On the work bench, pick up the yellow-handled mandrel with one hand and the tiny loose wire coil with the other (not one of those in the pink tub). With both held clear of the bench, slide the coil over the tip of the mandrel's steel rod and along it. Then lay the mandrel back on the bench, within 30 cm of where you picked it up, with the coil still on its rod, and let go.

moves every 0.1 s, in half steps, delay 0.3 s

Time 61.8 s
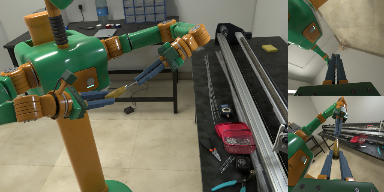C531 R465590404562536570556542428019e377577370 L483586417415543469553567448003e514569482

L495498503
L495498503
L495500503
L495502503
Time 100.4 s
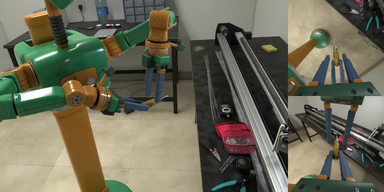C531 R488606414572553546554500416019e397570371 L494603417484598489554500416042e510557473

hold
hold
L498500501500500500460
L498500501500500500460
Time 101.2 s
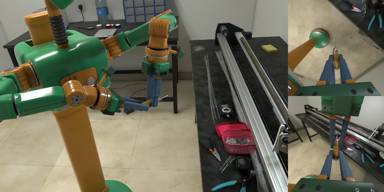C531 R488606414571553546554500416019e397570371 L493607417483598488554500416020e510558474

R498500501498500499523
hold
hold
hold
R494496498
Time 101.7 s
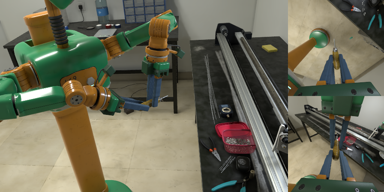C531 R488606414571553546554500416032e397570371 L493607417483598488554500416020e510558473

R489492495
R476484489 L500502506500504500500
R462474480 L509508513501510498500
R455468476 L520516525501518498500
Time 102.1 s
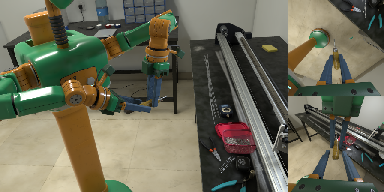C531 R488606414572553545554500416042e397570371 L493607417482598489554500416020e510558473

R455470476502500501500 L530524538499526498500
R463476483 L538530547499534498500
R478484489 L542532548501536496500
R487492494 L544534548501536496500
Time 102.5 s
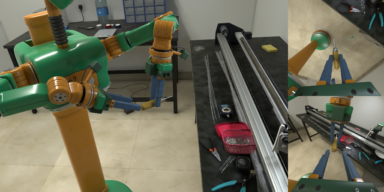C531 R480600409572553545553499415042e389570370 L497610421482598490545499411020e511560476

L544534548501536496500
L542532548499538496500
L542532548500538494500
L544532550502536494500
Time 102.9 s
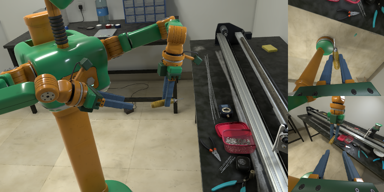C531 R476597406572553545553500415042e383570370 L506617431481598494520498402020e513566484

L544532548501536496500
L542532548499536496500
L542532548499536496500
L544532548501538496500
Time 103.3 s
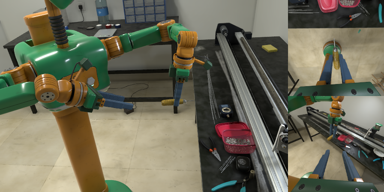C531 R476597406572553545554500416042e383570370 L516624441482598499492497400020e513571490

L544532548501538496500
L542532548500536494500
L542532548500536494500
L545530546499538496500
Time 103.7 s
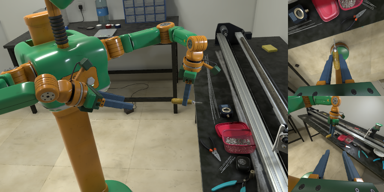C531 R476597407572553545554500416042e383570370 L526632452483599503465496406020e512574495

L545532546501538496500
L545532546502536494500
L545530546500536494500
L545530546499536496500
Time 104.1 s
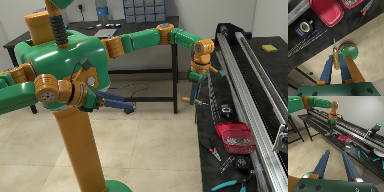C531 R476597407572553545553500416042e383570370 L536639462486599506440496420020e512577498

L545532546499536496500
L538536540503536497500
L525540528509532498500e510506474
L514544517511526499500e511506468
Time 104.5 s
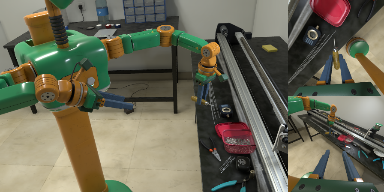C531 R476597406572553545553500415042e383570370 L545646472490599508421497439020e511579499

L506544508512522501500
L499538504510514503500
L498526501504506499500
L498514499501502498500
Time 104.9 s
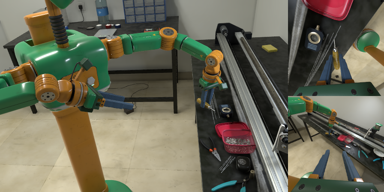C531 R476597406572553545553500415042e383570370 L550656477492598516410499457020e513580494

L498508501
L498506499
hold
hold
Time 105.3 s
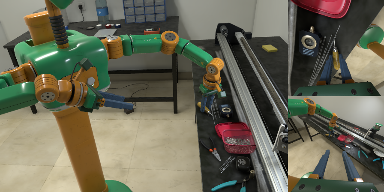C531 R476597406572553545553500416042e383570370 L551661478492598520408500462020e514583489

hold
hold
R502500501
hold
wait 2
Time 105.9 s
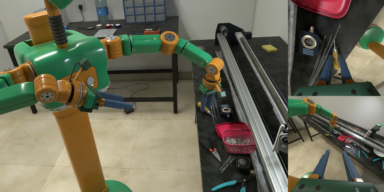C531 R476597406572553546554500416042e383570370 L551661478492598520408500462020e514583489

L498506499500500500523
hold
L498502501
hold
L496496501
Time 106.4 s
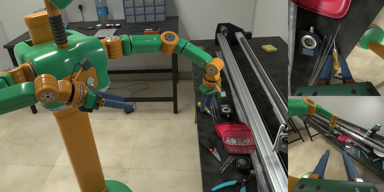C531 R476597406572553546554500416042e383570370 L550661477492598520408500462032e514583488

L496488499
L499472498
L499454496
L493436494
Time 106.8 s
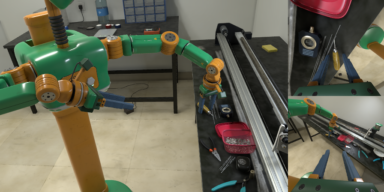C531 R476597406572553545553500416042e383570370 L551661478492598520408500462043e514583489

L486420492
L479412494
L474410495
L478422496
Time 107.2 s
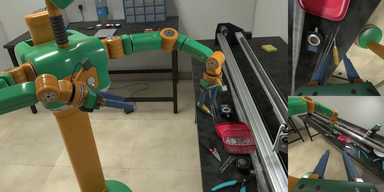C531 R476597406571553546554500416042e383570370 L551652476492598519408500462043e513580492

L484446497
L488470499
L492486500
hold
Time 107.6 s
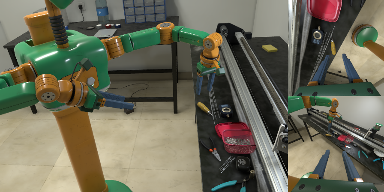C531 R476597407571553546554500416042e383570370 L547634475493598519408501462043e512575497

hold
hold
hold
hold
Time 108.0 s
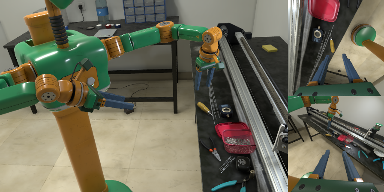C531 R476597406571553546554500416042e383570370 L546630475492598520408500462043e512574497

hold
hold
hold
hold
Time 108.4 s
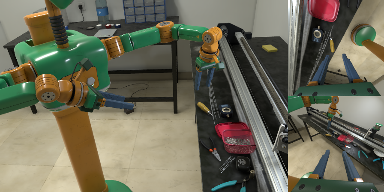C531 R476597406572553545554500416042e383570370 L546630475492598520408500462043e512574496

hold
hold
hold
hold
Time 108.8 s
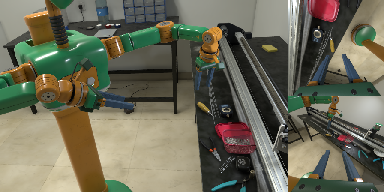C531 R476597406572553545554500416042e383570370 L546630475492598520408500462043e512574496

done
